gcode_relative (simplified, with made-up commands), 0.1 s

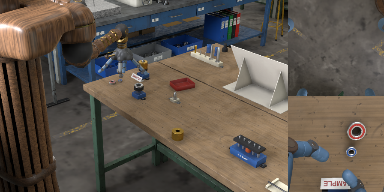R 783 100 64, -1 0 -100, 88 47 -1, 41, tips 0 -31 162, 143 0 160, 0 30 163, -146 0 158. L 446 579 291, 15 -1 -99, -39 -92 -5, 195, tips 0 110 179, 110 0 179, 0 -110 179, -110 0 179. Base. Camera -986 -1338 1094, 72 52 -46, 58 -81 0

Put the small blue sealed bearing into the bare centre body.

T1 G91 G1 X0.9 Y2.6 Z-2.1 A0.0 B-0.1 C-0.2 S41.9
